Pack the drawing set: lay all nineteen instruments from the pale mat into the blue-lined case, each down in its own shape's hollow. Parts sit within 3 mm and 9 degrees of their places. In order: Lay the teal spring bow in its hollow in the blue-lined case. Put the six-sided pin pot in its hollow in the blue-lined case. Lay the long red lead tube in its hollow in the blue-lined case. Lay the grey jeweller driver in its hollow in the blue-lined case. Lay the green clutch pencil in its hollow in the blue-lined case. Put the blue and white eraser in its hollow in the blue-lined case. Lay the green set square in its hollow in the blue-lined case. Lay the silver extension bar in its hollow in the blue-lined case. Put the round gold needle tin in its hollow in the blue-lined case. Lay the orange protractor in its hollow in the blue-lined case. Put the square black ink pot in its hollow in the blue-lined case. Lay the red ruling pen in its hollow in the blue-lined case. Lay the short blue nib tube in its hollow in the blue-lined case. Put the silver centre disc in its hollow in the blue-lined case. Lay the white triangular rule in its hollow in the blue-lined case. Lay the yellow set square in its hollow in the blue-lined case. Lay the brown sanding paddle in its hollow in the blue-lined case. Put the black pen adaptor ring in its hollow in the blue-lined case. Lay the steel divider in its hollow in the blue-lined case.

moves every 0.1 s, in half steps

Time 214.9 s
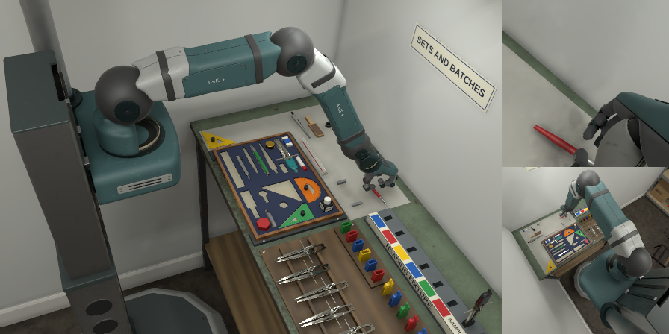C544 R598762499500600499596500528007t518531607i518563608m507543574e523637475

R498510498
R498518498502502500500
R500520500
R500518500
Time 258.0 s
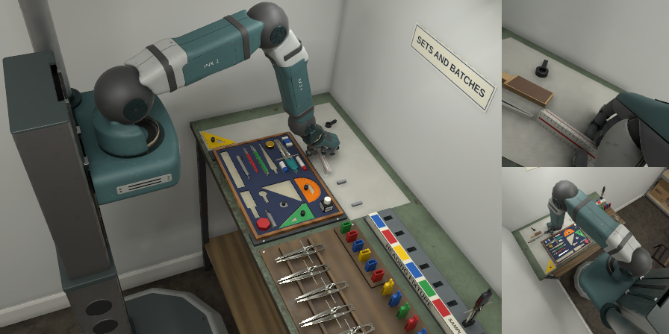C544 R561768541488597523597506524009t518529605i519561605m506544569e512636500

R494498501
R496492500t500503500i500497501m501500497
R498486500t500503500i500497500m501500497
R500480500t500502500i500498500m500500497
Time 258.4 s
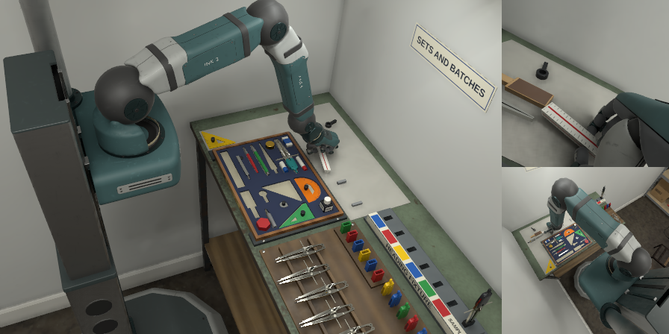C544 R561766541488597523597507524004t518532605i518559606m507544566e512634500

R498474500t500501500i500499501
R500468500m500500501
R500478500t500501500
R500492500500500502500i500498500m500500502
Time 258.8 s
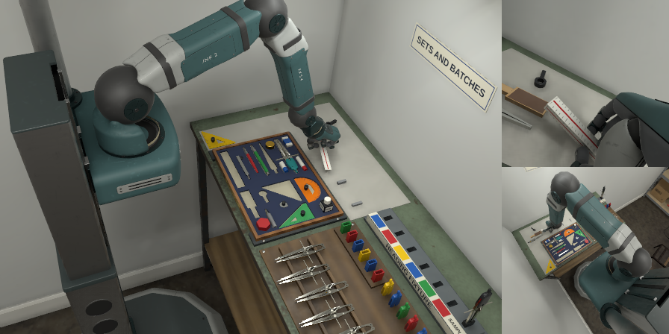C544 R561761541488597523597507524003t518533605i518559607m507544566e511629499

Rt500501500
Rt500501500m500500501
R500498500500500500500t500502500i500498499
R500486500m500500501
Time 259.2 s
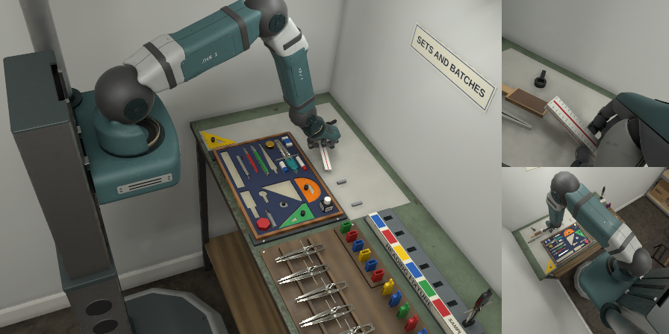C544 R561761541487597523597507523002t518534606i518558607m507544567e511629499

R496472498
R485460496i500498499
R471454491
R450456485502498500500
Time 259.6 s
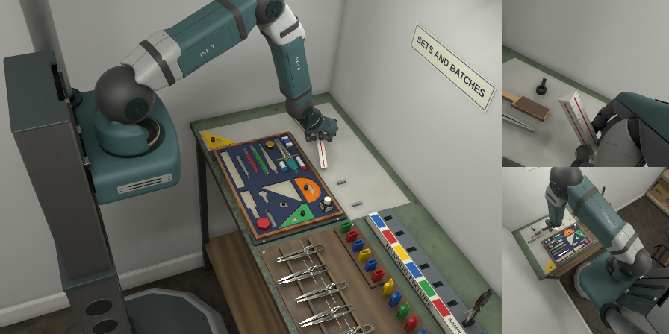C544 R556752540487596523597507524001t518535606i519557607m506544567e508620498

R430464481i500498500
R413476477502496500500t500501500
R405488474504496500500t500502500i500498500
R401496472504496500500t500503499i500498499m500500499
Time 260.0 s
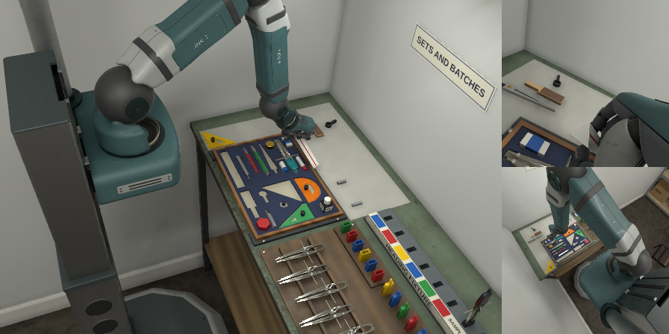C544 R538747534488596525596505526000t518535606i519556607m506544567e503611498

R401500472502494500500i500497499m500500498
R401500472502494500500t501504498m500500497
R401502474504494502500
R401502474504492502500m500501498
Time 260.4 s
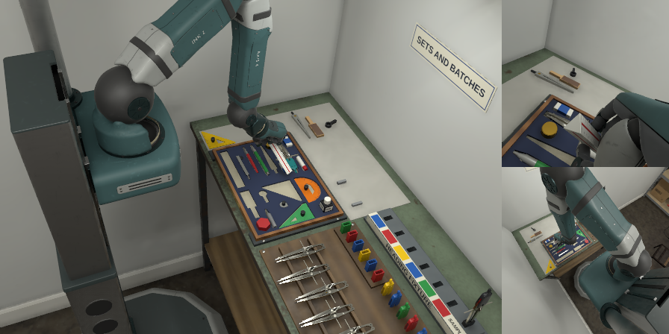C544 R516747527487595527595504531000t518537605i519554607m507544564e499609502

R401502474502490502500t500504499i500497499m500501498
R407502478502490502500
R418504481504490500500i501497499
R432512483504492500500
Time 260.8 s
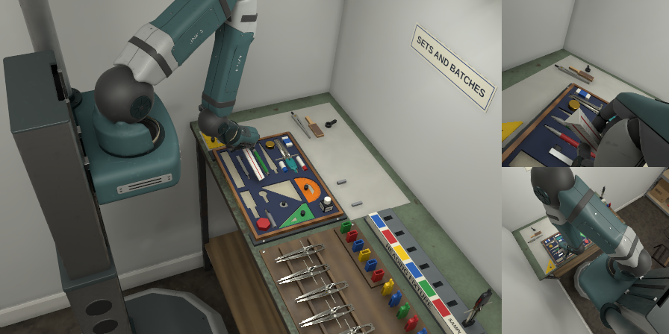C544 R498748522485595528592503538000t518539605i519553607m507545563e495612508

R444522486502494502500
R467532491500496502500i500498499m500499501
R486534497
R496522500i500497499
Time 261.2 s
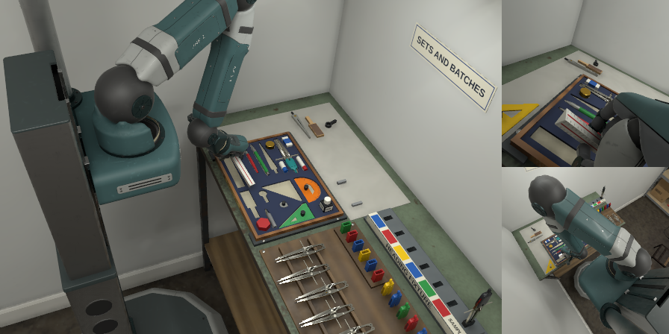C544 R492754520484595528591504540000t518538606i519553608m507545563e496621513

hold
hold
hold
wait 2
R498502502
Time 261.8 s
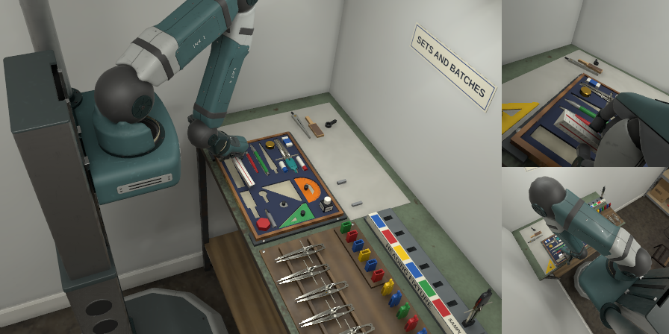C544 R492754520484595528591504540000t517538606i519553608m507545563e496622513

hold
hold
hold
R498506504
R499514506502500500500
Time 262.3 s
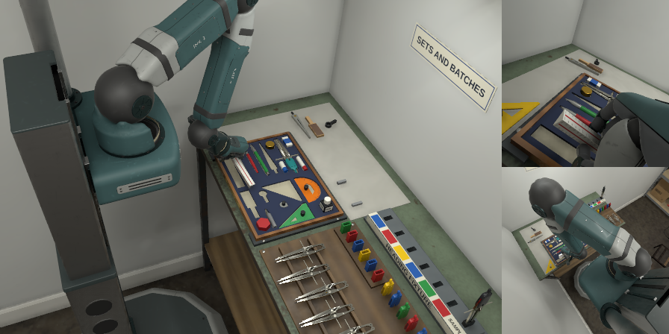C544 R492755521484595528591504540000t517538606i519553609m507545563e496622513

R497516508
R497516508
R497516510502500502500
R497516510
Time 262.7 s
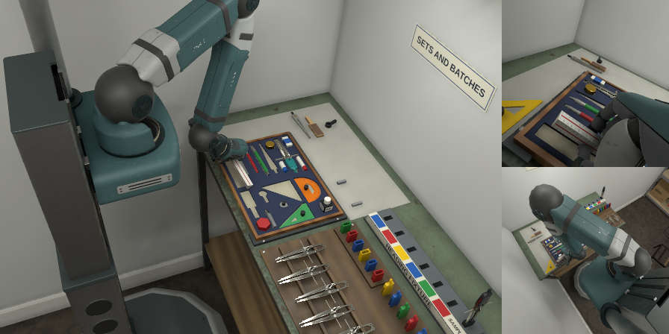C544 R492759522483594529591504541000t517538606i519554609m507545562e496626515

R497516510t501503499i501496496m500500502
R497516510502500502500
R495514513
R496514515504500502500
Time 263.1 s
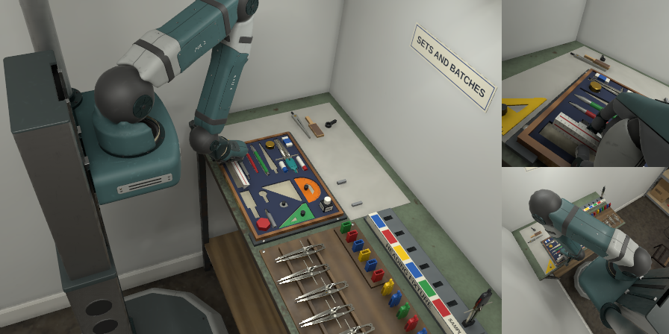C544 R491762524482594530591504541000t518537607i519554609m507545562e495629517

R496510515
R495508513
R495504509
R497502506502500500500
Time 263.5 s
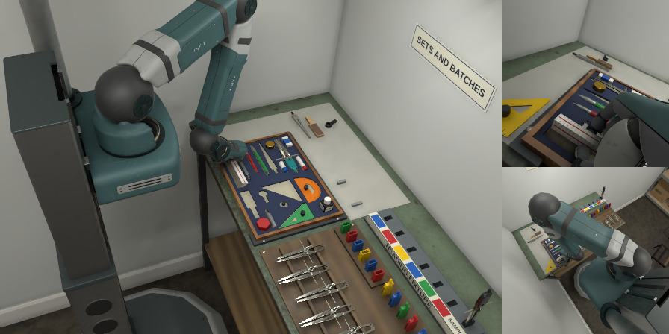C544 R491763526482593530591504541000t518537607i519554610m507545562e494631518

hold
Rt501505498i501494495
R494500503t501506497m500500502
R492502503504502502500m500500501
R490502505508506503500i502493494
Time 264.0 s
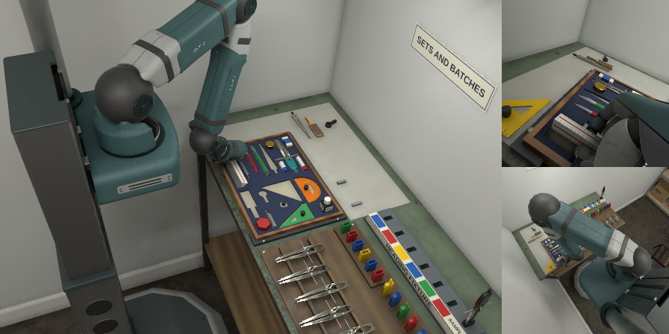C544 R491763526482593531591504541000t518537607i518554610m507545562e494631518

R488502505508506503500
R488500503508506503500
R492500503
R496500502504502502500
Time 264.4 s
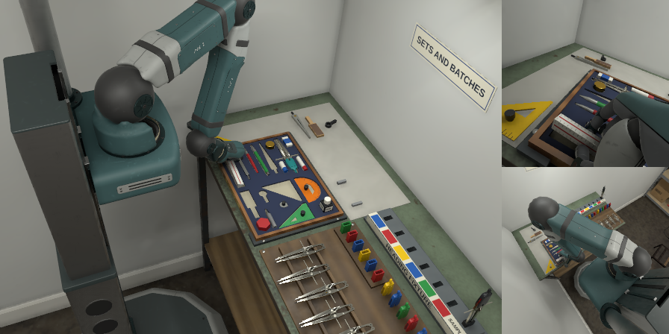C544 R489763527481591536592504538000t518537607i519554609m507546561e494633519

R496502502
R496502502
hold
R498502500
R498504498t501504498i501495496
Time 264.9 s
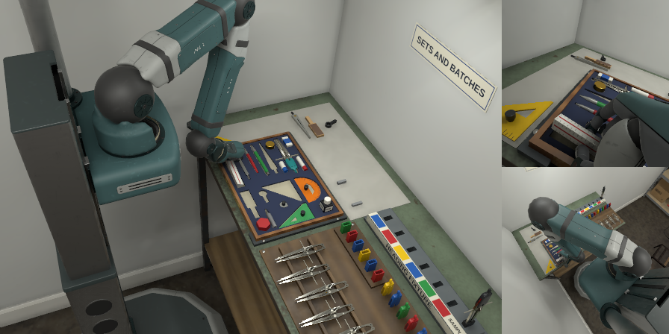C544 R489763527481591536592504538000t518537607i519554609m507546561e494633519

Rt500501500i500498499m500500501
R498502500t500499500i500501500
Rt500497500i500503500
Rt500495500i500505499
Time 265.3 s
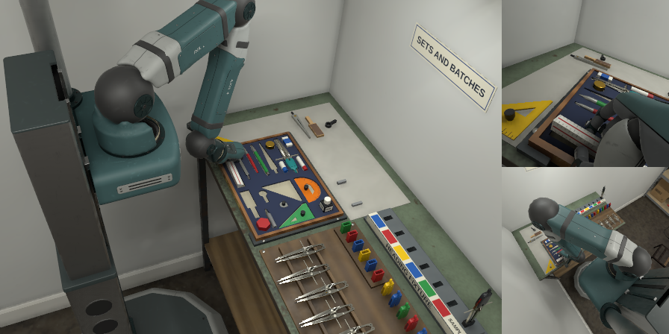C544 R489764527481591537593504538002t518535608i519556610m507546562e494634519

R498500500500500500500t500491500i499511498m500501504
Rt499490500i498511497m499499506
Rt499490501i498506499m499497508
R498500498t499487500i499503500m499499506
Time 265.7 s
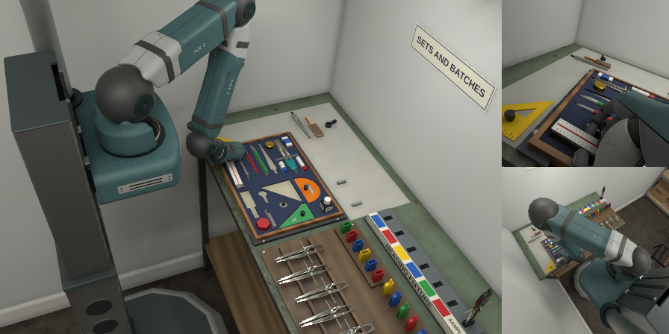C544 R489764527481591537593504538011t517530606i518567607m506544568e494634519

R500500498t499487500m500500505
R502500498t500487500m500500504
R502500498498500500500t501488500
R506500501t501495500
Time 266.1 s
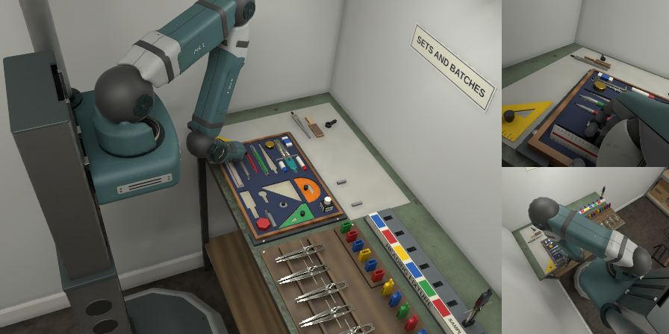C544 R489763527481591536593504538023t517518606i517568608m506544573e494633519

Rt501498499m500500501
Rt501500499
Rt501502499
Rt501502499
Rt500506500
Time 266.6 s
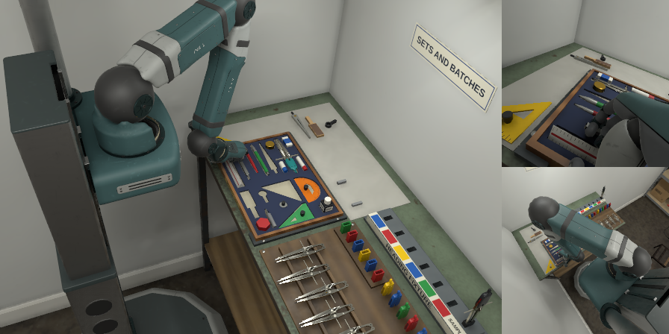C544 R490763527481591536593504538022t519519606i517568608m506544574e494633519

Rt499506501
Ri500499500
Rt499503500
hold
R502500498t499502500
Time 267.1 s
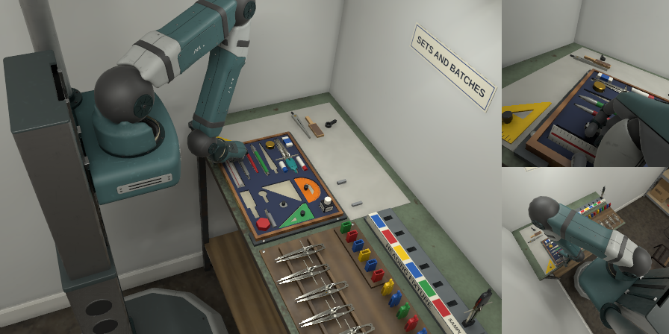C544 R490763527481591536593504538015t518525606i517568608m506544574e494633519

Rt499501500
hold
Rt499500500
hold
R500494500
R500480500
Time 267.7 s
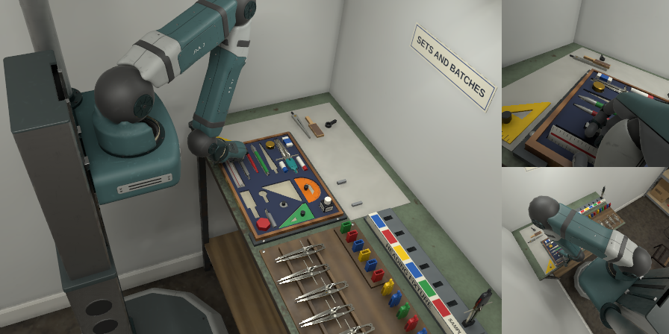C544 R490763527482591536593504538014t517526606i517568608m506544574e494632519

R495476513500494498500t500501499i500498499
R487484532498486496500t500503499i500496498m500500498
R477494549496478496500t500501500i500499500m501500500
R470498559493472495500t500503500i500498500m500500499
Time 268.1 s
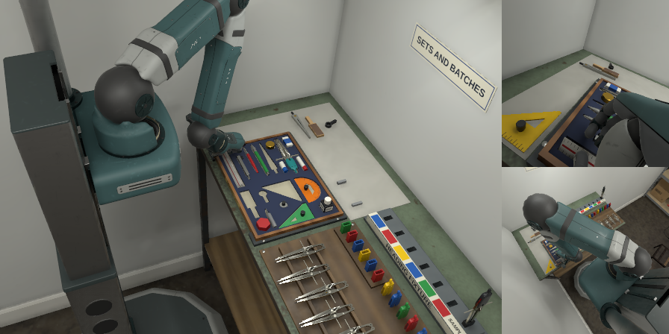C544 R488760533480592533589503546011t517528606i518565607m506544573e489627521

R467498566493470493500t501501501i500499501m500500501
R467500566493470493500t500501500i500498500
R468500560495474492500t500499500i500500501
R471498553497478494500t501500500
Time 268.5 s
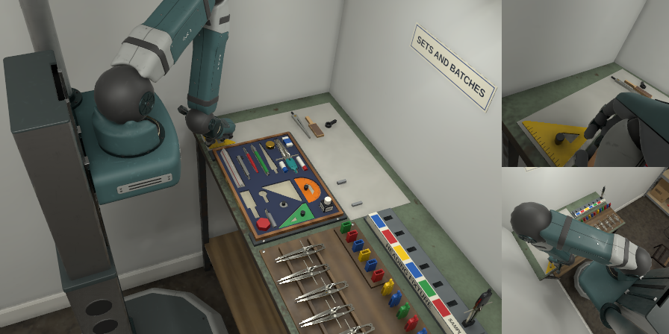C544 R481760546479595524577501564010t517529606i518564608m506543574e479624526

R478504541498484496500t501500500
R487514526498490498500i500500499
R493516513498494498500
R496508504
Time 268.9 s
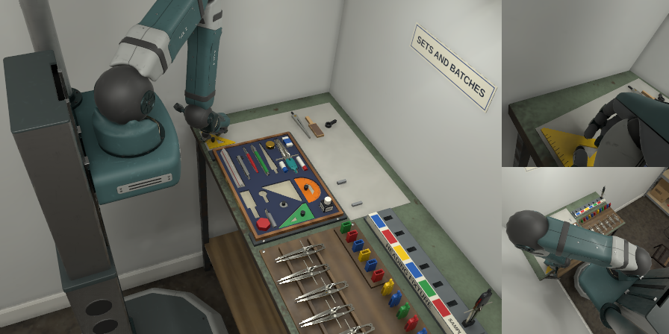C544 R478762552479596520570500571010t518529606i518565608m506543574e475625528

hold
hold
hold
R500504500
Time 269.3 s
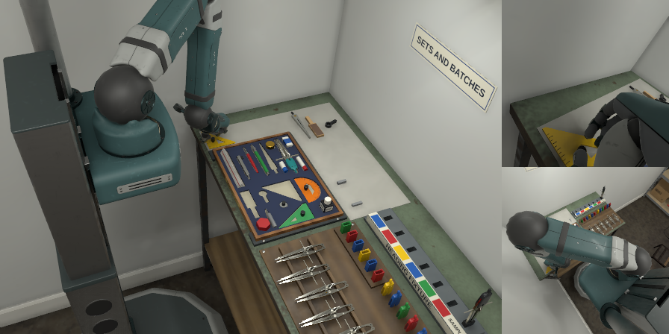C544 R477762552479596520570500571010t518529606i518565607m506543574e475625528

R500506498502502500500
R500512498
R500516498500500500500
R500516500
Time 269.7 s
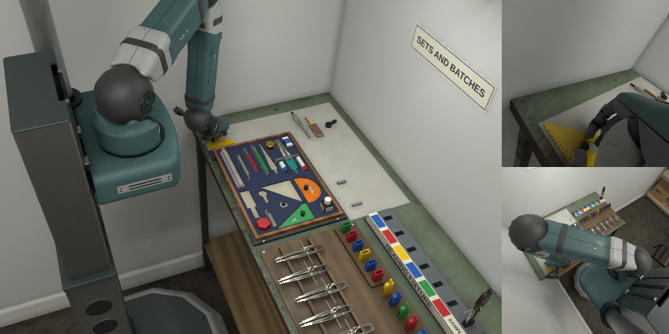C544 R477765552479596521571500571010t518529606i518565607m506544574e475628529

R500512500t499505500i500496500
hold
Rt500504500i501496500
Ri500495500
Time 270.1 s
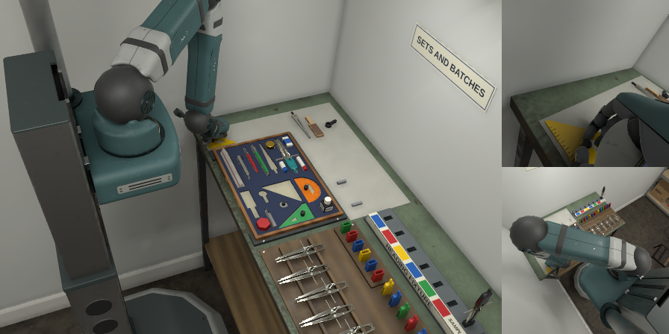C544 R477766552479596521571500571003t517534606i518561607m506543574e475629529

Rt500501500i500495500
Rt500499500i499500500
Rt500500499i500499499m500500499
Rt501502498i501497498m500500497
R500498500
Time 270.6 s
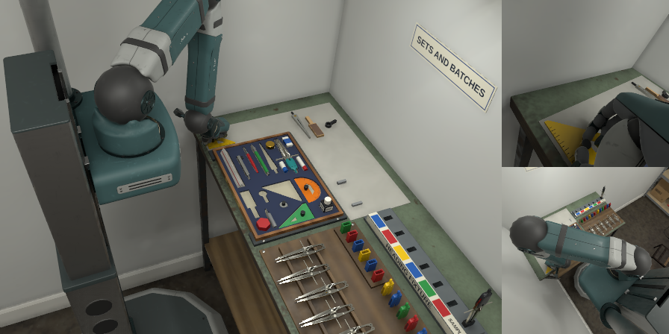C544 R477766552479596521571500571003t518533606i518559607m506544573e475629529

R500484500t500504499i500496499m500500497
R502466498500502502500i500496499m500500497
R507452491497510508500m500500497
R516444484494522517500t500504499i501496498m500500497
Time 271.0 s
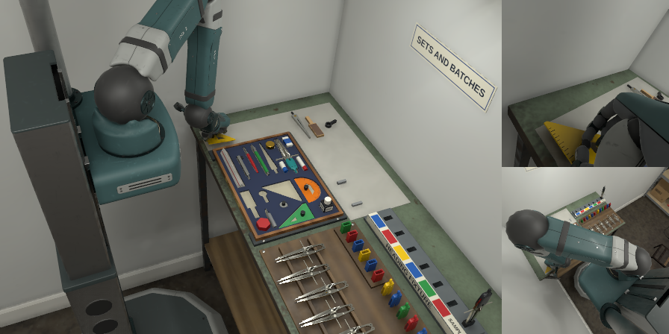C544 R478760551478595521573502569002t518534606i518558608m506544569e475622527

R531446471491540527500m500500497
R542454457486556538500i501495498m500500497
R549466451484566542500
R553474448482572542500m500500497
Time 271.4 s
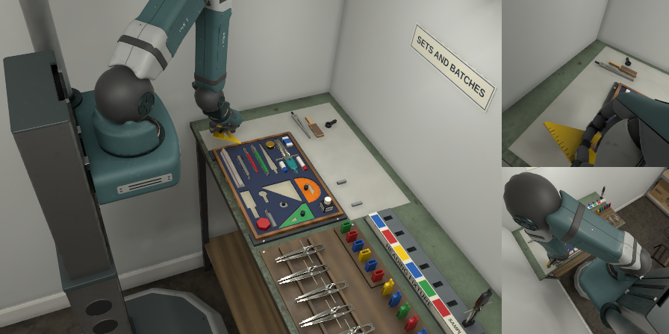C544 R485749544463590524589528535002t518534606i519558608m506544565e480607517

R553484448482576540500
R555490448482578538500
R555496446480578536500m500501499
R555498446479578532500
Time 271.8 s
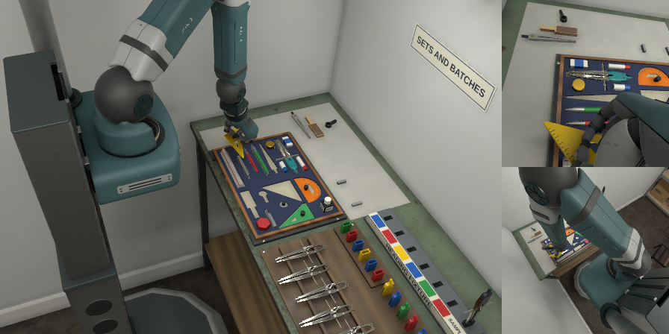C544 R496746533455582537581554478002t518534606i519558608m506544563e486601508

R555500448477580531500
R555500448475580529500
R555500448473580527500
R553500450470578525500
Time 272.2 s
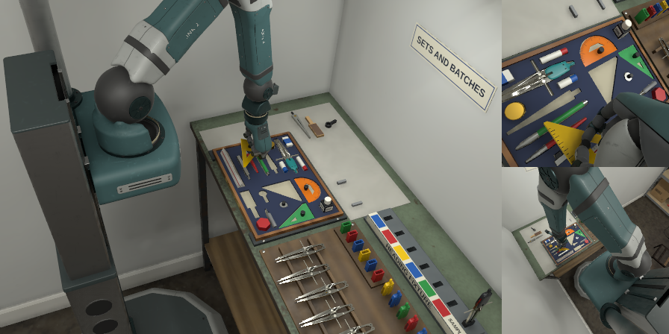C544 R508746523464580547539559430002t518534606i519558608m506545563e494602500

R551502452468578523500
R551502452466578522500
R551500454462576520500
R552500456460574520500
